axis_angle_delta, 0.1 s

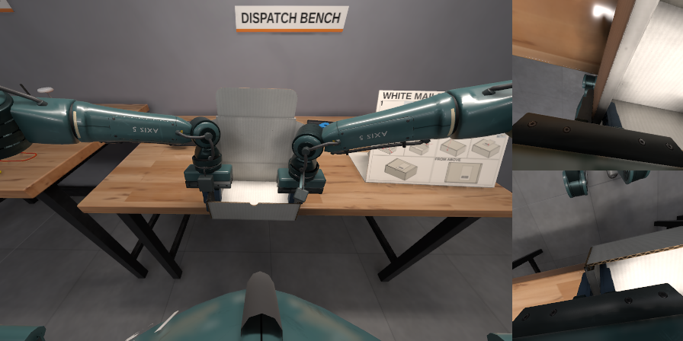R 427 -100 806, -1 1 -100, -1 100 1, 9. L 412 127 815, -24 0 -97, 2 -100 0, 16. Base. Head 1 40. Camera 114 2 1200, 76 2 -64, 2 -100 0

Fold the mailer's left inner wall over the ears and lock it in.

right position: 0.0 -0.4 -0.3; rotation: -1.00 -0.01 -0.02 1.4; gripper: 0.0
left position: 0.1 0.2 0.2; rotation: 0.98 0.12 0.19 0.6; gripper: 0.8
base: 0.0 0.0 0.0
head: -0.1 0.0
